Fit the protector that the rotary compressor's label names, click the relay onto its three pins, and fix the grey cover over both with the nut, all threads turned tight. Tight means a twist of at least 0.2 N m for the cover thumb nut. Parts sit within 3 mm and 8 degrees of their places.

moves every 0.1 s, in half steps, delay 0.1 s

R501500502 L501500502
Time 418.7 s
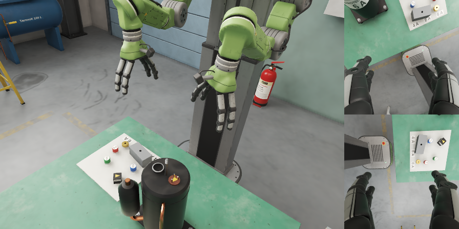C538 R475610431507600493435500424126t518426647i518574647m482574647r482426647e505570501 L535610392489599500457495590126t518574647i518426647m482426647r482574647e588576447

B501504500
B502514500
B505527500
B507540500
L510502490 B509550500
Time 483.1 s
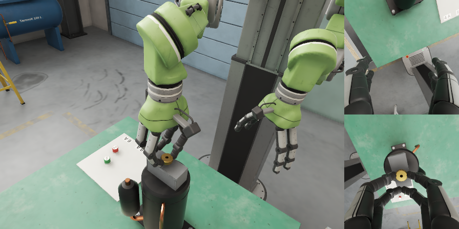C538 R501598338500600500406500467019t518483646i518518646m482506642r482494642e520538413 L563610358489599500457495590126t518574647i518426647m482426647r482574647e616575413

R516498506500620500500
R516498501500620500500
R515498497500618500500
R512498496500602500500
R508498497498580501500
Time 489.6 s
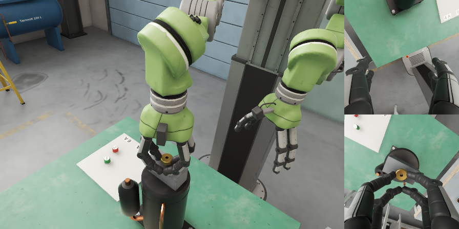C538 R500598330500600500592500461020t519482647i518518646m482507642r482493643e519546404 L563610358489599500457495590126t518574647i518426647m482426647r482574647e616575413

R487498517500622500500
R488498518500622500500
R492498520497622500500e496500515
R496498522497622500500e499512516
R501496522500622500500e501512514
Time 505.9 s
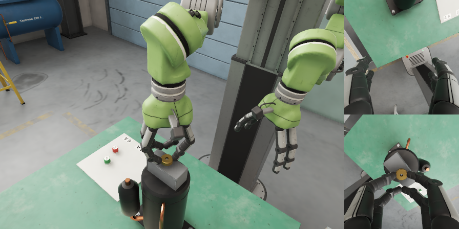C538 R502599338500600500400500497020t518482646i518518646m482506643r482493643e521546413 L563610358489599500457495590126t518574647i518426647m482426647r482574647e616575413

R518496497500620500500e508488497 Le499504498
R514496495500602500500e505488494 Le499504498
R509498496498578501500
R506496498498546501500
hold
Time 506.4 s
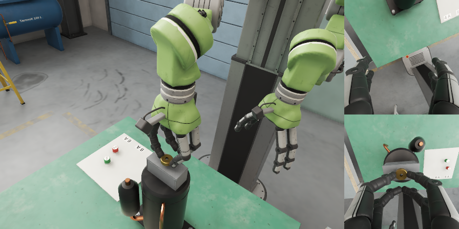C538 R506599337500600500433500574020t518482646i518518647m482506643r482493643e522543412 L563610358489599500457495590126t518574647i518426647m482426647r482574647e616576413

hold
hold
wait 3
R501494502
hold
hold
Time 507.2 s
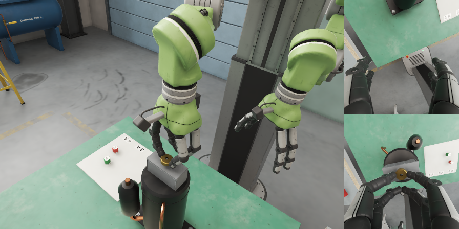C538 R506599337500600500436500577020t518482646i518518647m482506643r482493643e522543412 L563610358489599500457495590126t518574647i518426647m482426647r482574647e616576413

hold
R501496502500496500500t500505498i499491497m500498499r500502499
R500496503500490500500t500501500i500499500m500499500r500501500
R496496505500468500500t500499500i500501500m500501500r500499500
R493496507498442501500t500498500i500501500m500502500r500498500
R488498511500412500500t500497500i500501500m500503500r500497500e495524503
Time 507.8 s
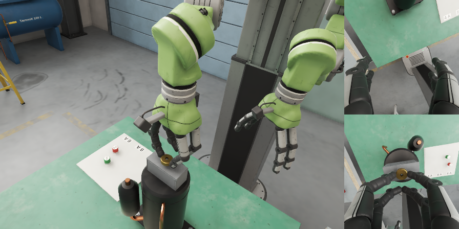C538 R505598337500600500425500566023t518481647i518520647m482507643r482493643e522543412 L563610358489599500457495590126t518574647i518426647m482426647r482574647e616576413

R485500510500392500500t500497500i500502499m500503500r500497500e491530501 Le500496500
R483500507500384500500t500495500i500505499m500511502r500489502e490520497
R482498503500382500500t500497500i500505499m500512503r500488503e491514494 Le500494500
R483500500500380500500i500502500m500511503r500489503
R484500494500380500500m500507502r500493502
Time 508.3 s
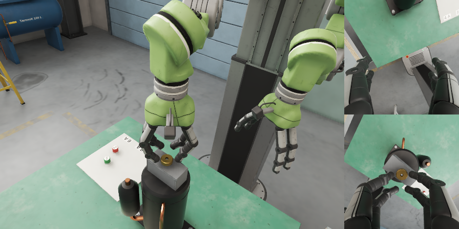C538 R501598338500600500403500476033t518476647i518525646m482518645r482482645e520549412 L563610358489599500457495590126t518574647i518426647m482426647r482574647e616575413

R484498492500380500500
R487498489500380500500m500503500r500498500
R492498489500380500500
R495498486498382501500m500501500r500499500
R500498486498382501500
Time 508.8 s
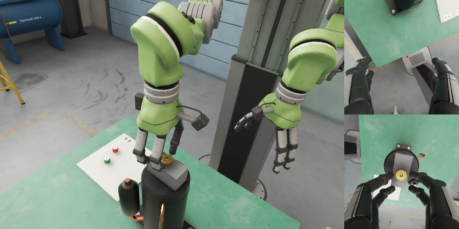C538 R498598335500600500474500404033t518476647i518524647m482524647r482477646e518551408 L563610358489599500457495590126t518574647i518426647m482426647r482574647e616575413

R502500486500380500500
R507498485500380500500
R509498486500380500500
R512498489498380501500
R515498494498382501500
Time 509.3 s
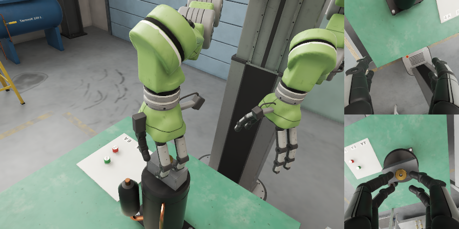C538 R499598330500600500571500430033t518476647i518524647m482524647r482476646e518553403 L563610358489599500457495590126t518574647i518426647m482426647r482574647e616575413

R518498497500382500500
R519498499500384500500
R516498501500398500500
R511500505498422501500
R506498505498456501500
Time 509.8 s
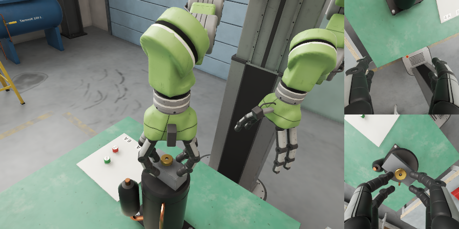C538 R503598329500600500598500519033t518476647i518524647m482524647r482476646e520556402 L563610358489599500457495590126t518574647i518426647m482426647r482574647e616575413

R503500505500484500500
hold
R500498503500500500500
hold
Rt500503500i500497500m500497500r500502500
R500498503500504500500t500508500i500492500m500491500r500508500
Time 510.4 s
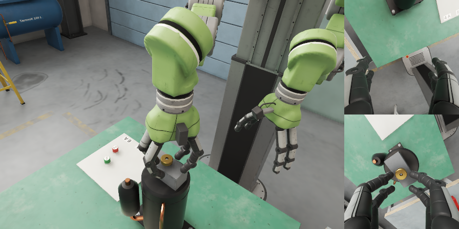C538 R504598329500600500595500531030t518478647i518523647m482523647r482477646e520556402 L563610358489599500457495590126t518574647i518426647m482426647r482574647e616575413

R500498503500510500500t500512500i500488500m500488500r500512500
R497498502500522500500t500504499i500494499m500494499r500506499
R494500502500538500500t500515493i500479490m500480490r500520491
R490500503500564500500t500528483i500461475m500465476r500535477
R486498505500586500500t501536477i500453464m500459468r500540468
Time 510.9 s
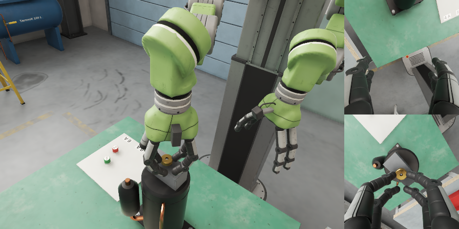C538 R502598329500600500600500504018t518483646i518517646m482505641r482495641e519555402 L563610358489599500457495590126t518574647i518426647m482426647r482574647e616575413

R485496506499596498500t501533480i500456469m500469477r500531477
R484496509497600500500t501530484i500460476m500474484r500526484
R487496512498600501500t500532483i500457472m500471481r500529481
R489496515500600500500t500535479i500453466m500467476r500533475e495492506
R492496516502600499500t500536477i500451463m500465473r500535472e495494506
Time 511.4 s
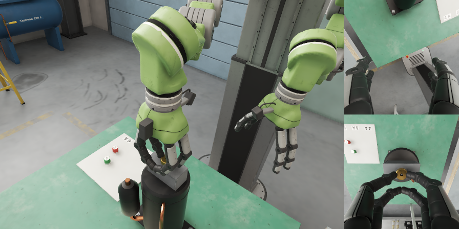C538 R499598331500600500567500426017t518484646i518517646m482504641r482495641e518552404 L563610358489599500457495590126t518574647i518426647m482426647r482574647e616575413

R494498516500600500500
R496496518500600500500t500534480i500453467m500468477r500533476
R498496518499598498500t500529485i500460475m500474484r500527483
R502498516500588500500t500527486i500461477m500476485r500525485
R502498513500576500500t500524488i500465481m500480488r500521488
